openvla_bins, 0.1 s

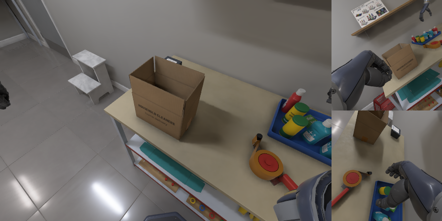R 496 -9 405, 8 71 70, -58 -54 61, 79, tips 15 0 124, 21 93 125, 4 93 125, -12 94 121, -27 93 108. L -384 -18 360, 48 44 76, -66 75 -2, 0, tips 15 -41 124, 21 -51 126, 5 -49 125, -13 -51 122, -28 -53 109. Base. Head -7 50. Camera 658, 0 -64 -77

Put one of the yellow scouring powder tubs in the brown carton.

128 128 128 128 128 128 208 128 128 128 128 128 128 128 128 128 128 128 128 128 128 128 128 128 128 128 128 128 0 128 128 128 128 128 128 128 128 128 128 128 128 128 128 128 124 119 134 128 128
